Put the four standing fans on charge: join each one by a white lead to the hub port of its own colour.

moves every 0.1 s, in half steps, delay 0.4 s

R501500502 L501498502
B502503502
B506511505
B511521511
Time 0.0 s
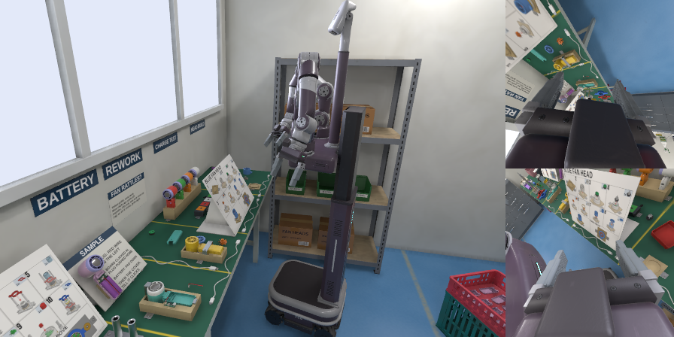C519 R530602653448557436438526574094e575503686 L534602515463591480565510425094e560493567

R493500496 B516532516
B521541521
B525549524
B528554528
B529557529
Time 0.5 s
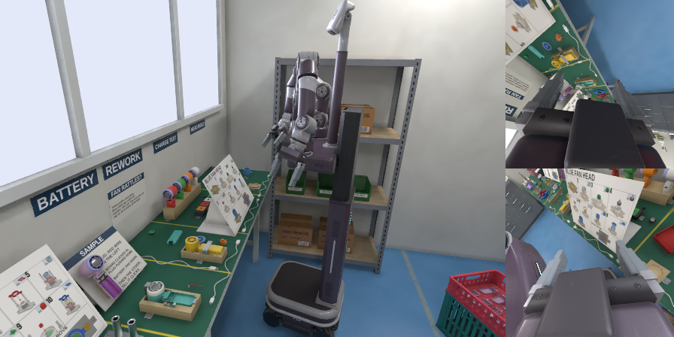C519 R523602646449556435436526572094e566503679 L532601508464591479567510427094e555493560

B530558530
B529557529
B528554527
B525549525
B521541521
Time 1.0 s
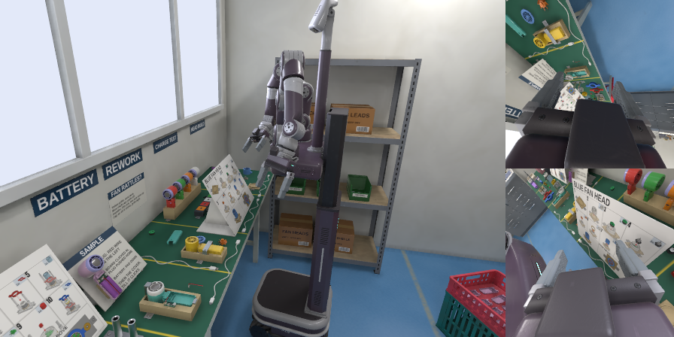C519 R495603617456557430429526565094e536503655 L518602481466591475574510434094e537493536

B517532517
B512522511
B506511506
hold
hold
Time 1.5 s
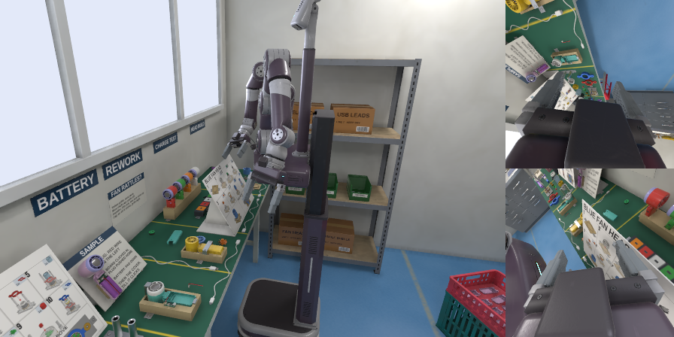C519 R474603590463557427423526559094e512503633 L509602457469591473580510441094e524493514

hold
hold
hold
hold
hold
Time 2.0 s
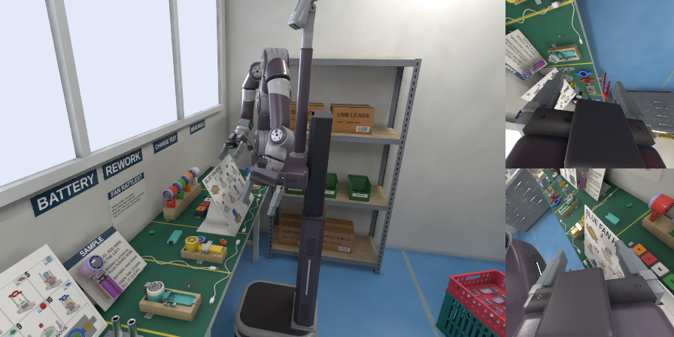C519 R473602588463556426423526558094e510503630 L510601455469591472580510441094e522493511

hold
hold
R504502505500500500497
R513514515501498498500
R528530531505494494490
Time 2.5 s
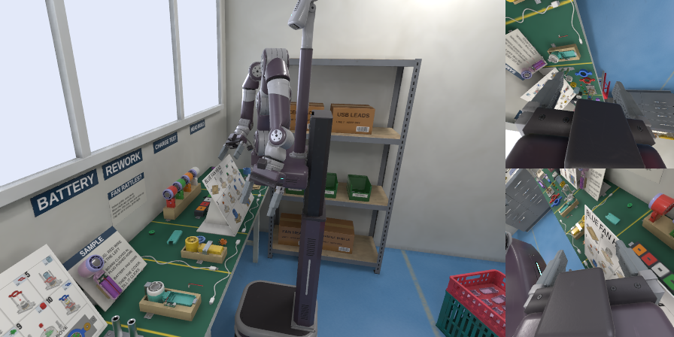C519 R473603588463557426423526558094e510503630 L509602454469591472580510441094e522493511

R545552554509486487500
R556570571511478482488
R556576577511476482500
R555576580511476486487
R553576580507478490500
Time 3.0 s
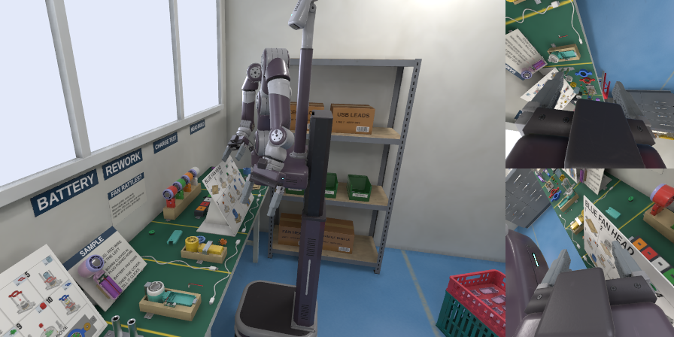C519 R479609594470561427421527555081e506506636 L509602454469591472580510441094e522493511

R551578581507480494489
R551578581508482498500
R549576583507482502492
R547576582506482507500
R547578582505484511500
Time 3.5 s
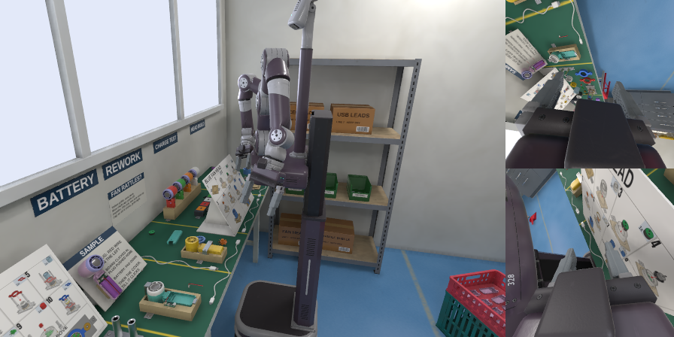C519 R494632618493568427414532539045e497521660 L509602455469591472580510441094e522493511

R546580580507486517500
R543582577506486521500
R540588572508486527500
R533590563509488531500
R523580543507492525500
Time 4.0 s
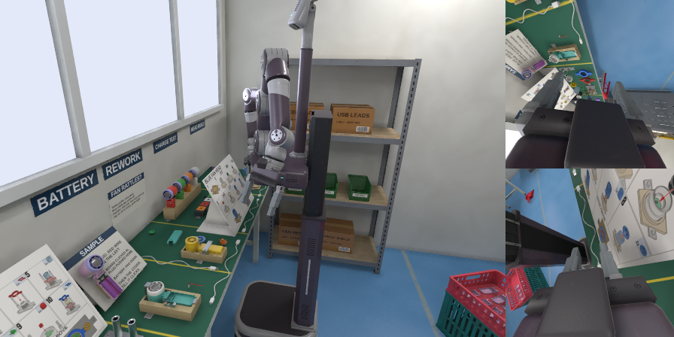C519 R506650637496570429407524529037e506541684 L509602455469591472580510441094e522493511

R511562522506494515500
R503536510504498507500
hold
hold
hold
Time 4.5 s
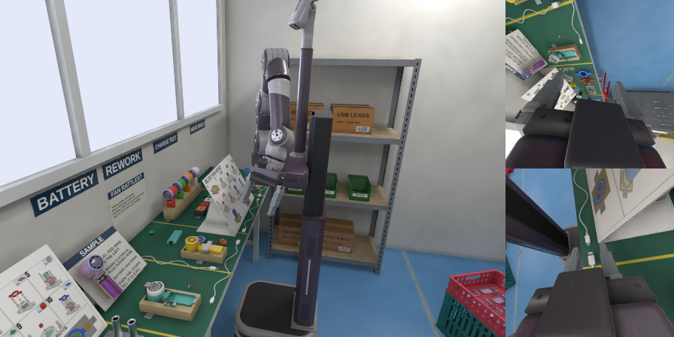C519 R514672651487571431402501520037e520561696 L509601455469591472580510441094e522493511

R500500500
R502504501
R504508501502500499500
R504510501
R504510501
R505510503
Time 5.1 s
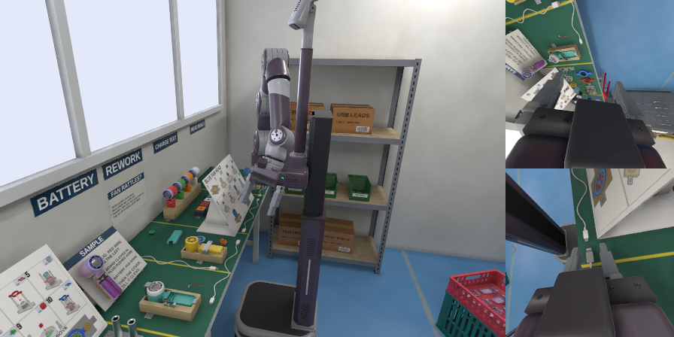C519 R514673651486572432402500521037e521563696 L509601455469591472580510441094e522493511

R502508501
R500508500
R500510500
R500510500
R500510500
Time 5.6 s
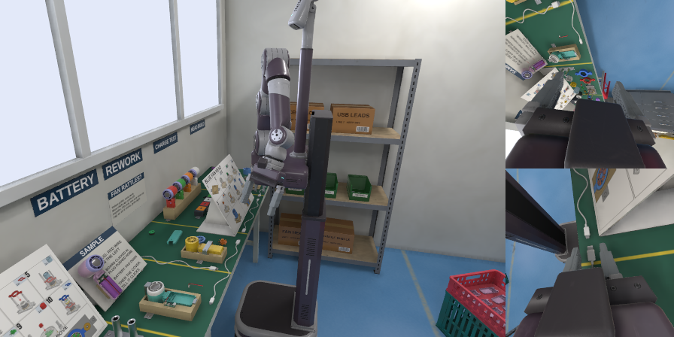C519 R515676652486572432402500521037e522566697 L509601455469591472580510441094e522493511

R500510500
R500510500
R500510500502500501500
R499510498
R499510498500500500500
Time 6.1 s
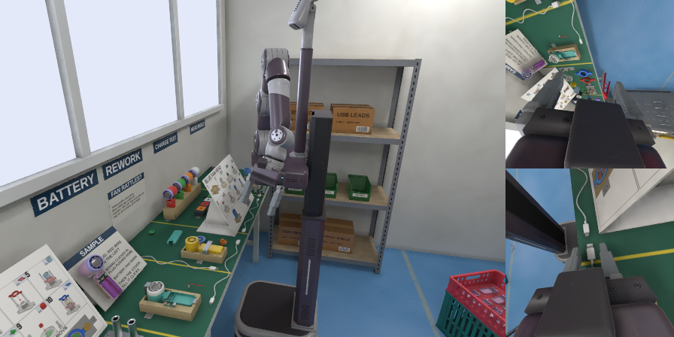C519 R515679652486572432402500521037e522569697 L509601455469591472580510441094e522493511

R500500500
hold
hold
hold
hold
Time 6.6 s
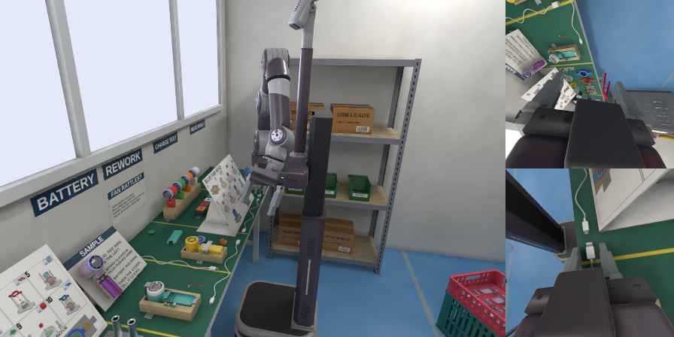C519 R515681652486572432402500520037e523570697 L509602455469591472580510441094e522493511

hold
R497498497500504500500
R496498495500508500500
R498500494
R498500494500502500463
hold
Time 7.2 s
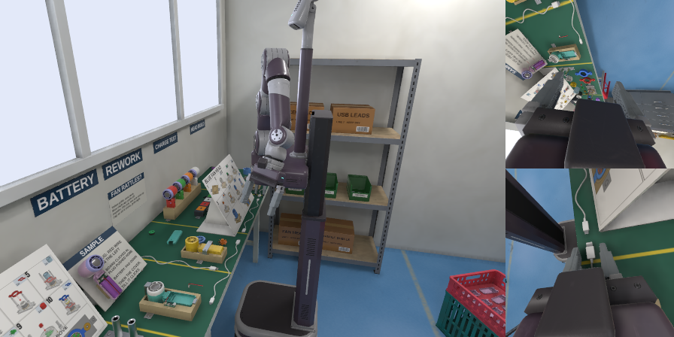C519 R515681652485572433402500522037e523570697 L509601455469591472580510441094e522493511

hold
hold
R500498500
R500492500 L496500501
R499480504 L493502504500500500496
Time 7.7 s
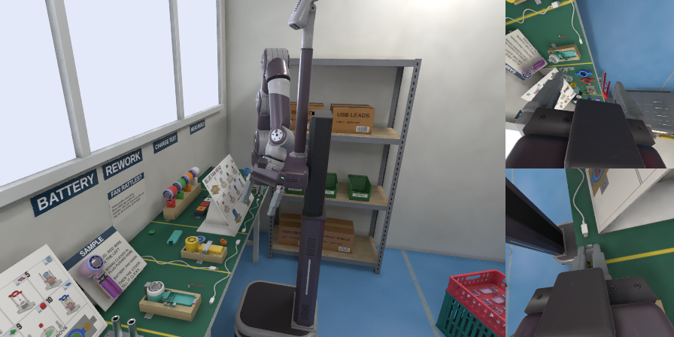C519 R515681651483572433403500524015e523570697 L509601455469591472580510441094e522493511

R498462513 L486506510
R495446524 L479510514500500500494
R493434540 L469514522502506499500
R490428553 L459516531504514499497
R486430567504508501500 L450518542506520500500
R483432578511514501500 L442522550508526500497
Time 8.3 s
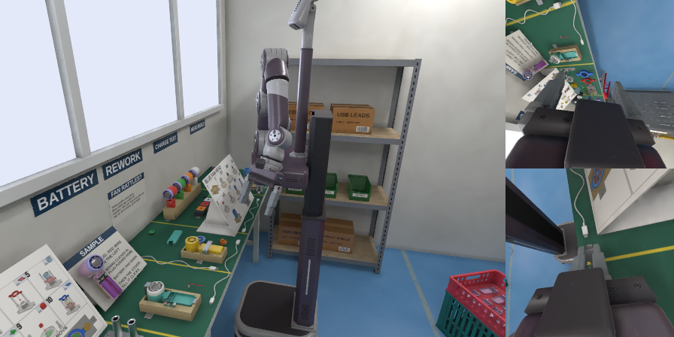C519 R514673654483573433403500524015e523562697 L506603457469591472580510441088e521494512

R484432586513518502500 L431524558511530501500
R487432589514520504500 L425524566511532501496
R491432590516520504500 L419522574511534503500
R497432590516520504500 L416520583511536503497
R504432591515520502500 L413518588510540505500
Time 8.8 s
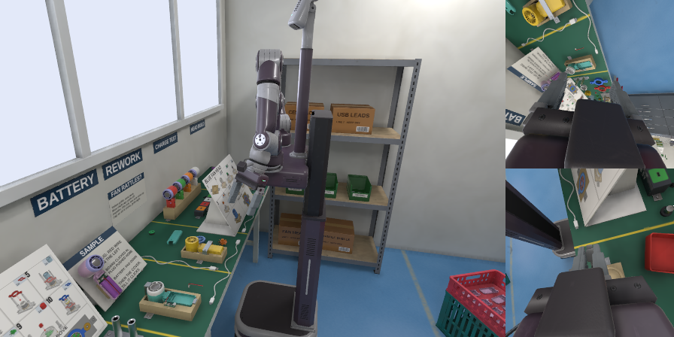C519 R511655672477577440405497532015e527542695 L492608468465593484568513427082e516495510

R509432589515518502500 L415514594510542507496
R516432589514518504500 L417510599510544507500
R524430589514518504500 L420504605511544509497
R530430587513516502500 L425498607512546511500
R534430582511512501500 L430494610512546511496
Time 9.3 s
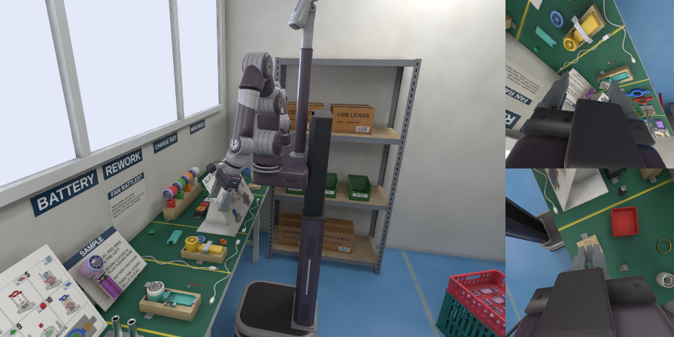C519 R511634699465584459414488549015e534526690 L467614493462592508535522409071e505498511

R534428573509510502500 L438490614510548514500
R531428562507510502500 L447486618510548514497
R522428546505508503500 L455482617511548516500
R510426528 L465482621511546516497
R494426508 L471482623511546516500
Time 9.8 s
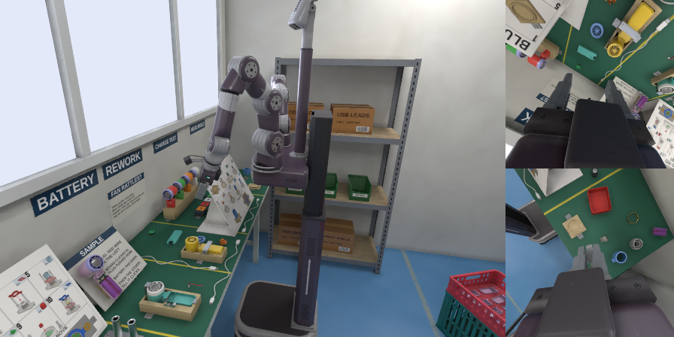C519 R519617718459587471420481557015e541518687 L450614520462588529497530405064e494500518

R478426490498498501500 L478482623511546516497
R463424473496496501500 L487486625511546516500
R451424460494494502500 L493490625511544518497
R440422451492490500500 L498494628511542518500
R431422443488488501500 L502498629511542516500
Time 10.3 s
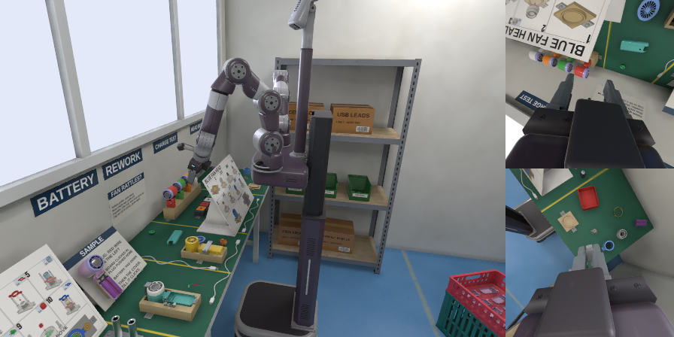C519 R519598725457587475422479559015e542511681 L440610552469581550454534418055e488502529

R423422435485486500500 L504504628511540516500
R415422429485486500500 L507512629513538515496
R404428422484484501500 L508520627513534515500
R399436417484482501500 L507526625513532515500
R396452416484482501500 L506530621513530515500
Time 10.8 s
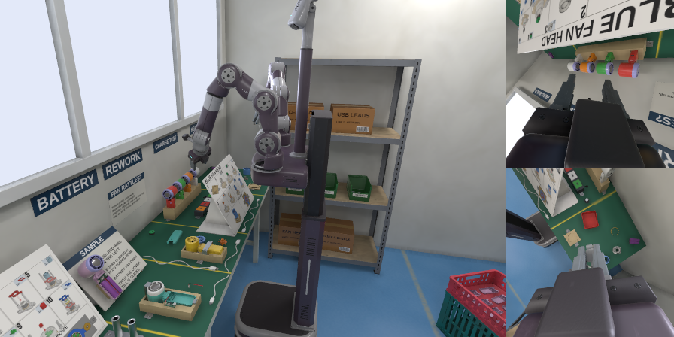C519 R503578712460585465417483554015e534501669 L439610587481573566422530445052e481507543

R396470416482482501500 L505536617513530515500
R397482418481482499500 L503540612513528515500
R397490420481482499500 L504544607512524513500
R405492424482484501500 L501546598514522513500
R415492429484484501500 L499546590514520513500
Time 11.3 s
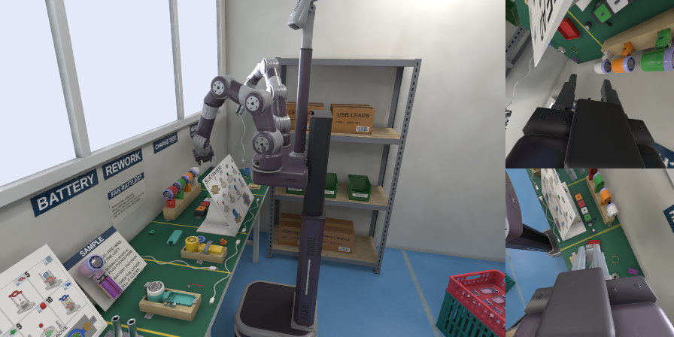C519 R473563688469578446409492540015e523498661 L441619624495564577405522476048e473521561

R426494438485484500500 L498542580514518513500
R434494446485486500500 L499538569512516513500
R445494454485488500500 L499536561512514511500
R453496462488490501500 L498530551512512511500
R461498468492494502500 L497524540512510511500
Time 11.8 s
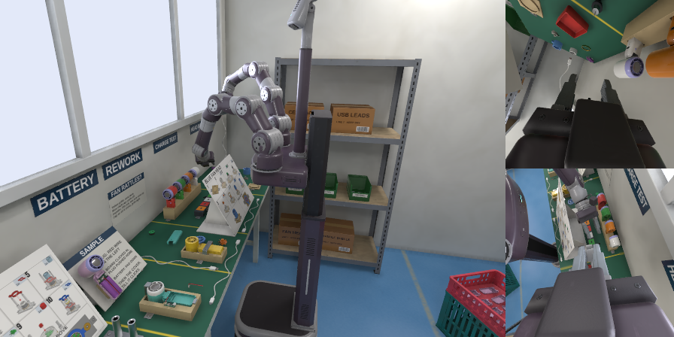C519 R452562672479571432404498528015e509503661 L440631647504556583401514495048e468541576

R472498475 L498518530511510509500
R482498482500500500500 L500512521511508509500
R490498488 L500506515510506507500
L502502506506504505500
L500500500
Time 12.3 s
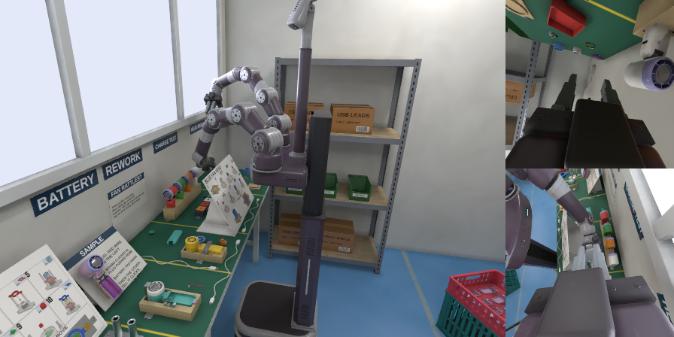C519 R439561662485564425402500520015e500508662 L440640661509548587400503509048e466556583

hold
hold
hold
hold
R503496495 L503496495
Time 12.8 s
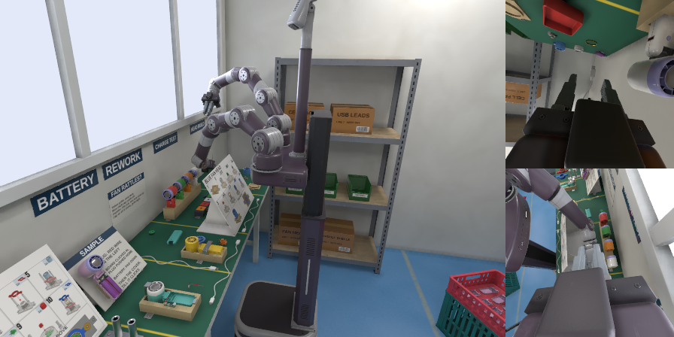C519 R438561661485565425402500520015e499508662 L440641663510546588401500511048e466560584

hold
hold
R503498495
hold
hold
